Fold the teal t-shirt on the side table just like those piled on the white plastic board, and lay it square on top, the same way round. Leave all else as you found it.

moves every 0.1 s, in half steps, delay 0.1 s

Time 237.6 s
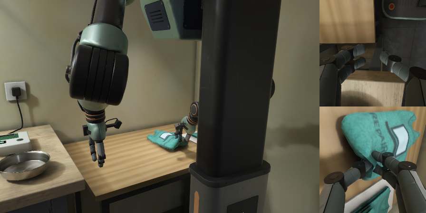C514 R527617549467577554460436566000t500492645i512505648m488504647e580534455 L450594445499599515544514411023t500520645i512481647m488481646e473514363

R522528464
R524522463502500502500
R522516464
R522512464
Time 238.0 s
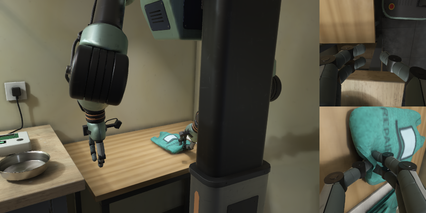C514 R531621542466576556460435565000t500492645i512505648m488504647e582533452 L450594445499599515544514411023t500520645i512481647m488481646e473514363

R522508466
R520504468
R517502472
R512500481
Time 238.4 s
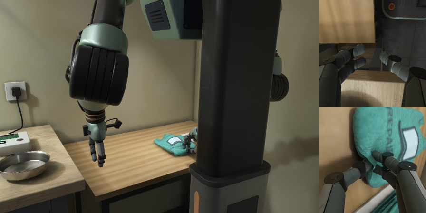C514 R536623535466576556460435565000t500492645i512505648m488504647e585532447 L450594445499599515544514411023t500520645i512481647m488481646e473514363

hold
hold
hold
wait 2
R500500502
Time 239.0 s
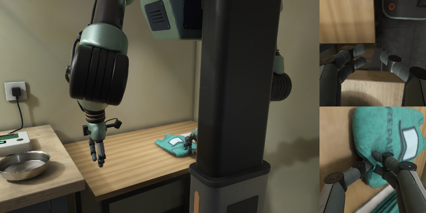C514 R537623534466576556460435565000t500492645i512505648m488504647e586531445 L450594445499599515544514411023t500520645i512481647m488481646e473514363

hold
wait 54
R500498500t500525485i500477487m500480489
R500494500t500513492i500490493m500492494
R502492500t500495499i500507498m500509499
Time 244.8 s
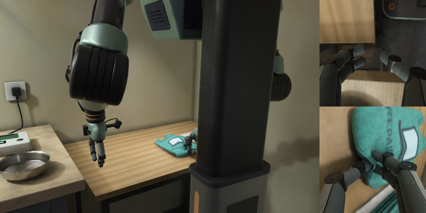C514 R536623534466576556460435565000t500492645i512505648m488504647e586531445 L450594445499599515544514411023t500520645i512481647m488481646e473514363

R502492498t500486501i500516499m500517500
R502492498t500484502i500517500m500518501
R502492498t500487501m500512501
R502492496t500495500i500505500m500505500
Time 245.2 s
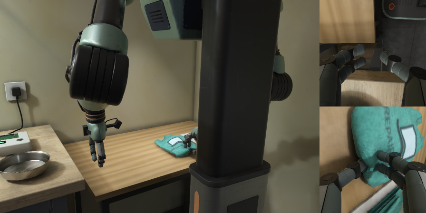C514 R537621534466576556460435565024t500479645i512520646m488520646e587531444 L450594445499599515544514411023t500520645i512481647m488481646e473514363

R505494494t500499500
R507494489t500501500i500499500m500499500
R512494481
R515494474t500501500
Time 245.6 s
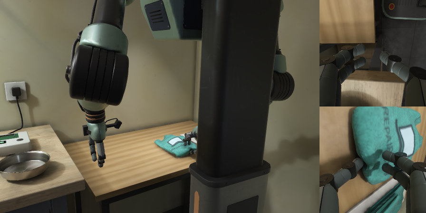C514 R537620533466576556460435565030t500476645i512523646m488523646e587530442 L450594445499599515544514411023t500520645i512481647m488481646e473514363

R520492468
R522488466
R526482463
R535472460
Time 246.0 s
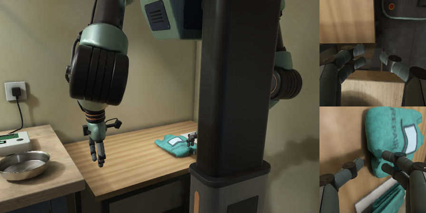C514 R542618525466576556460435565028t500477645i512522646m488522646e591526435 L450594445499599515544514411023t500520645i512481647m488481646e473514363

R544464463498500498500
R545468475496500498500
R540474486496500498500
R541478493496500498500
